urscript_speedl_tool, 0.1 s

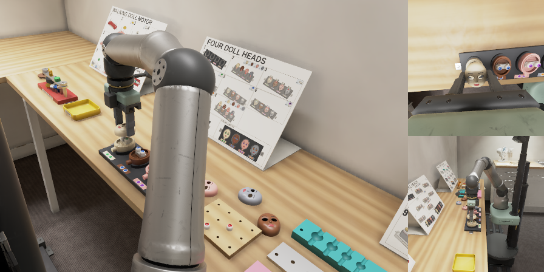R -199 469 807, 0 100 -1, 67 -1 -74, 49. Base. Camera 558, 3 52 86, 100 -5 0

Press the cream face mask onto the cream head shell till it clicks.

speedl(in_tool([-0.007, -0.016, 0.023, 0.04, 0.01, -0.10]), a=5)
rq_move(164)
set_base([0.000, 0.000, 0.00])
